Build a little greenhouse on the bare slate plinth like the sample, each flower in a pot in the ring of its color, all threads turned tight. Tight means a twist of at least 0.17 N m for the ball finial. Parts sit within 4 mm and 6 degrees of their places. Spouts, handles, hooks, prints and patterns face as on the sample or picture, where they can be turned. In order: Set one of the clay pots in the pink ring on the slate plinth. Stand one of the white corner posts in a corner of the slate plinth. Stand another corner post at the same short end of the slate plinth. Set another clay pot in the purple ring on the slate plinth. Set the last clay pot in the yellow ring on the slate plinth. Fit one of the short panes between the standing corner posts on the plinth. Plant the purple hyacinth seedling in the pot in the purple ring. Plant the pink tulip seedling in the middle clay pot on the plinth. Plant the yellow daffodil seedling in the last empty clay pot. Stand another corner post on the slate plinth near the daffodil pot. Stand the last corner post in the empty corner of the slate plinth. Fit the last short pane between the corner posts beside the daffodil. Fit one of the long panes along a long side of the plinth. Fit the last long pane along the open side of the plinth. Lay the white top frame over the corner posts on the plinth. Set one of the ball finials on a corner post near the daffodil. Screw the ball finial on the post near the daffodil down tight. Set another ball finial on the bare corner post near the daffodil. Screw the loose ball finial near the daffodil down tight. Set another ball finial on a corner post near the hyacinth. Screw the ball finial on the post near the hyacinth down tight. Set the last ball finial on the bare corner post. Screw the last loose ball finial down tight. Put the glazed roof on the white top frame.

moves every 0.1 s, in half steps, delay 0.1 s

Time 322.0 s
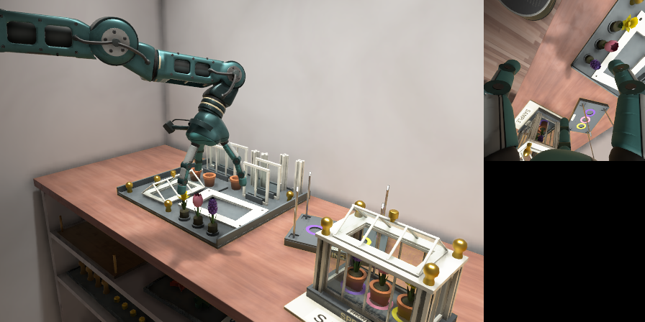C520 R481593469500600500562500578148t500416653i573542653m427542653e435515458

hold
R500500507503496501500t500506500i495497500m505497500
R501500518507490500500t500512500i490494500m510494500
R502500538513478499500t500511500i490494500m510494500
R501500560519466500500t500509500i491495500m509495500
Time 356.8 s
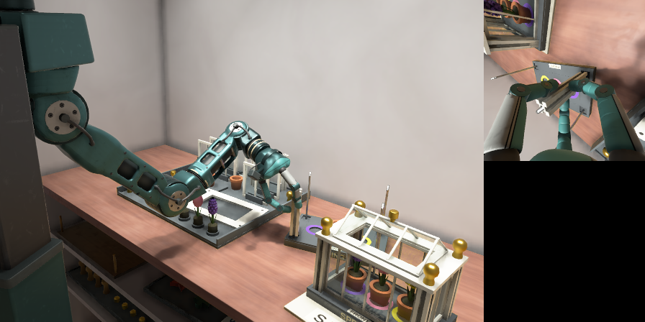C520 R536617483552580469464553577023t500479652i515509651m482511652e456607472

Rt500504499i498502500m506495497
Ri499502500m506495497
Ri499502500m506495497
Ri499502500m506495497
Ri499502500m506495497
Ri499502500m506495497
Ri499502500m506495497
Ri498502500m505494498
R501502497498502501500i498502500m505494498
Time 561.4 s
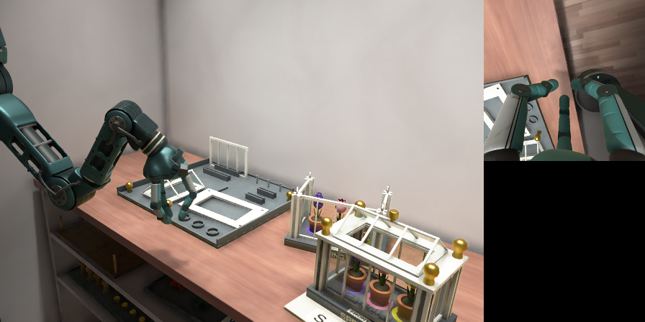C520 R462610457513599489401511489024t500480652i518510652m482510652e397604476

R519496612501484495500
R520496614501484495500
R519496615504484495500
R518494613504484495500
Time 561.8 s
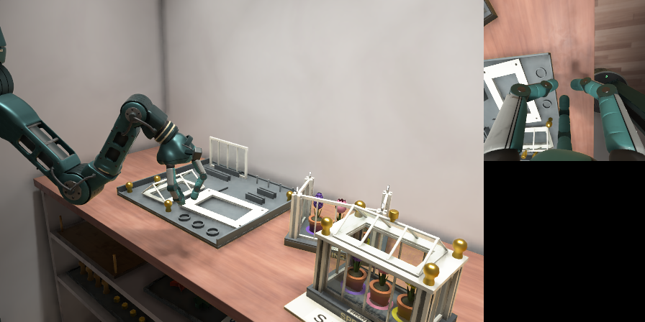C520 R467609481517598492404515478025t500479652i518510652m482510652e399606487

R518494613502484496500
R519494612501484495500
R519496612503484493500
R519496612504486495500
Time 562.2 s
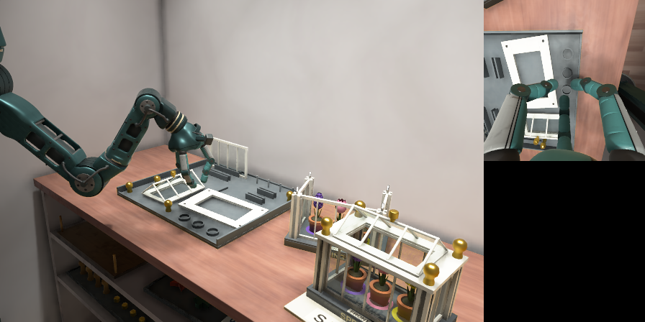C520 R471608505521598496407519467025t500479652i518510652m482510652e400606499

R519496612502484496500
R519496612501484495500
R519496612503484493500
R518494613504484495500
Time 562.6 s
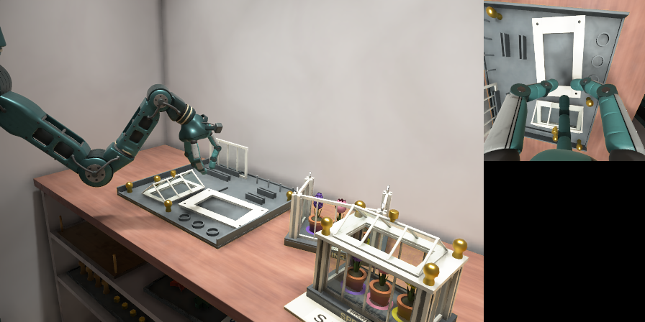C520 R475607528525597499412522457025t500479652i518510652m482510652e401604510

R519494612504484495500
R519494612503484493500
R519496612501486495500
R518496613501486495500
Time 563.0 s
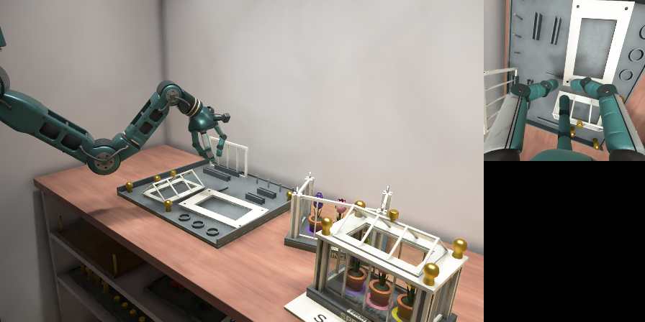C520 R479606552528596504419526448025t500479652i518510652m482510652e402599521

R518496613503484493500
R518496611503484493500
R518494611504484495500
R518494611504484495500
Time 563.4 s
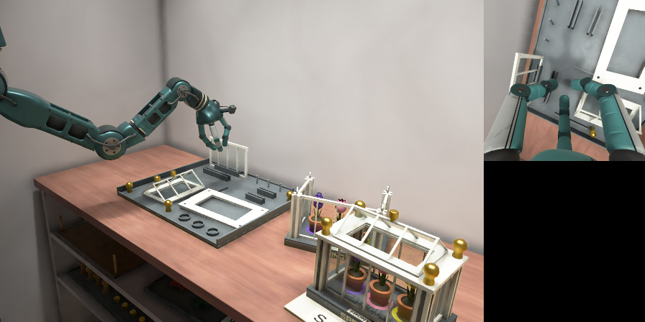C520 R483605576530595508426529440025t500479652i518510652m482510652e403592532

R518496606503486493500
R518496599503486493500
R515496582504488495500
R513496564502490496500
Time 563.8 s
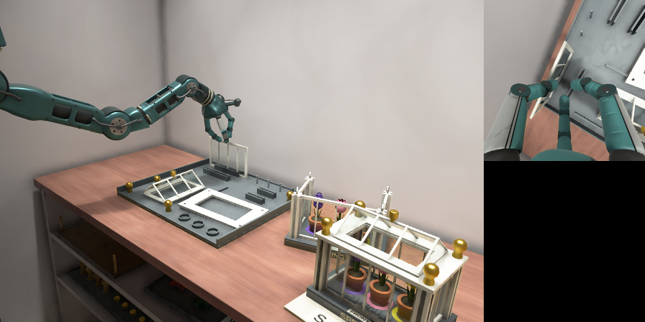C520 R487604598532594513433532433025t500479652i518510652m482510652e405580542

R509498541
R505498527502496499500
R503500512502498499500
hold
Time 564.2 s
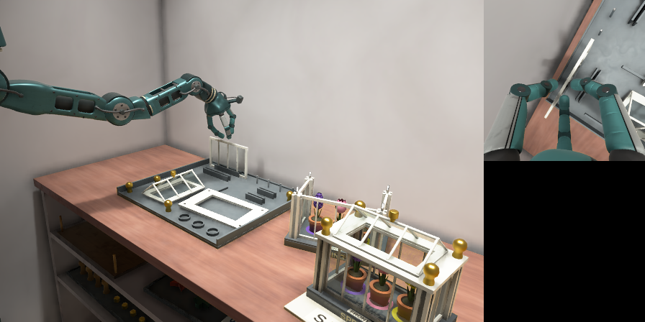C520 R489604606533593515436533431025t500479652i518510652m482510652e406570547

hold
hold
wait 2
R499510498
R499522498500498500500
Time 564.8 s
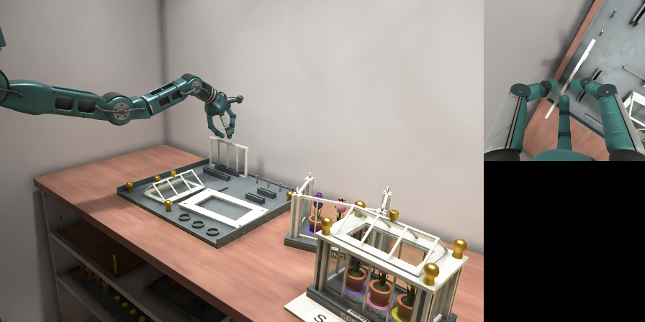C520 R489604606533593515436534431025t500479652i518510652m482510652e406570547

R499540498
R500554500
R498556501
R498546501
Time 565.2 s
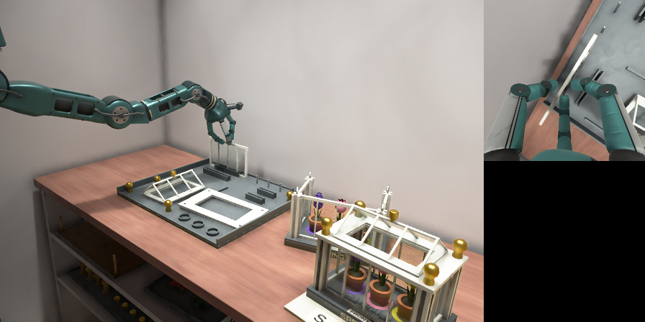C520 R489612606533593516437534430025t500479652i518510652m482510652e405573547

R500534500
R500522500
hold
hold
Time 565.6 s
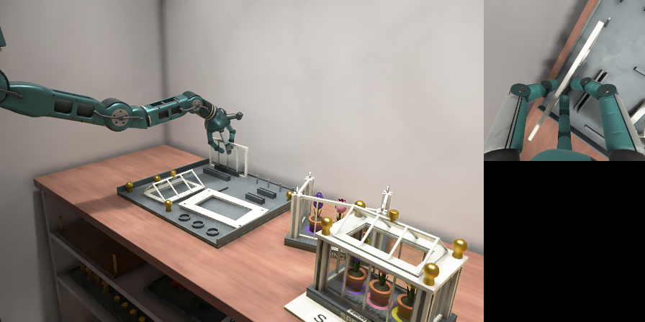C520 R489619606533593516437534430025t500479652i518510652m482510652e405574546

hold
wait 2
Rt500505500i497498500m504498500
hold
Rt500505500m504498500
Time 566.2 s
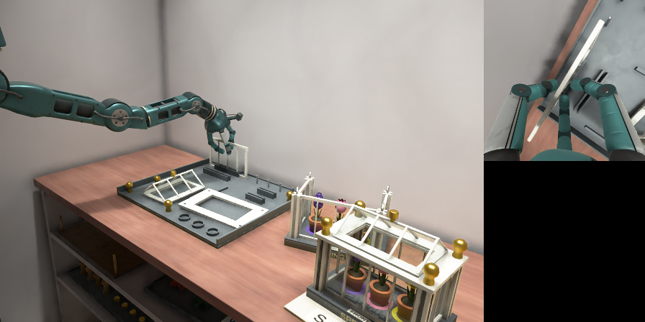C520 R489620606533593516437534430021t500482652i517510652m484509652e405574546

Rt500505500i497498500m504498500
Rt500505500i497498500m504498500
Rt500500499i497498501m505497500
Rt500499499i496498500m505497499
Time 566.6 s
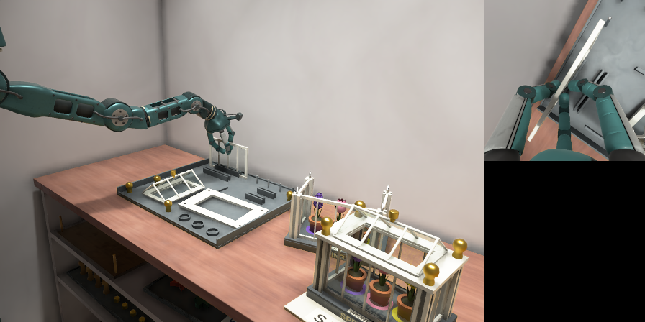C520 R489619606533593516437534430014t500485653i513508652m487508653e405574546

Ri496498500m506496499
Ri495497500m506496499
Rm506497499
Ri496497500m506497499
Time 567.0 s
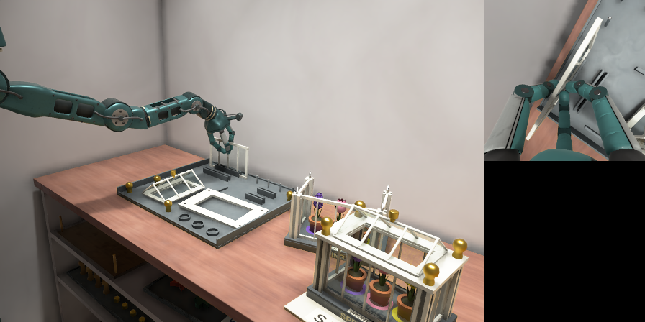C520 R489620606533593516437534430009t500482653i509505653m491505654e405574546

Ri499499499m503498498
Rt500506498i495497497m507496496
R500500500t500510496i491495494m512493493
Rt500512495i489493493m514492491
hold
R498494501t500512494m514492491
